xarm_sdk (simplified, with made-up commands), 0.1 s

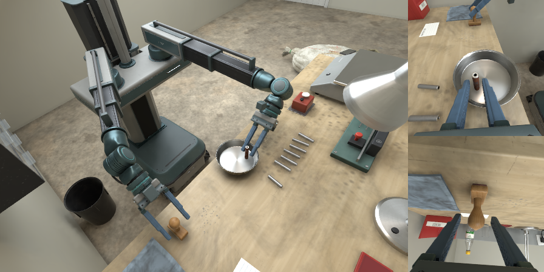R 781 -421 840, 81 0 -59, 0 100 0, 62. L 784 -75 830, -1 -77 -63, -100 0 1, 25. Camera 1038 -507 1459, -50 46 -74, 74 66 -9
right.set_servo_cartesian([780.8, -421.3, 840.3, -179.7, 53.8, -179.7])
right.set_gripper_position(659)
left.set_servo_cartesian([784.2, -74.6, 829.7, 179.4, -50.6, -89.6])
left.set_gripper_position(262)

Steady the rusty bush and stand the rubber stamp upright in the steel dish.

right.set_servo_cartesian([783.8, -420.6, 836.9, -179.6, 53.2, -179.7])
left.set_servo_cartesian([784.1, -74.7, 830.0, 179.4, -50.6, -89.7])
